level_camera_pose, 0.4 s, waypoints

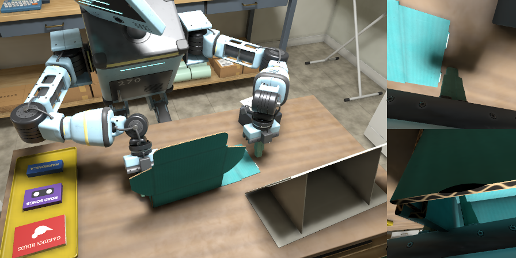R -135 790 560, 15 82 -55, 93 6 35, 30. L 231 785 718, 3 99 -11, 94 1 35, 0. Base. Camera 815, 0 68 73, 100 -1 0
R466697390515582445593506535030 L558696429503599489594501535000 B500500500

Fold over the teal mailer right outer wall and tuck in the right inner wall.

R467698390520581445594500535030 L558697429504599490594500535000
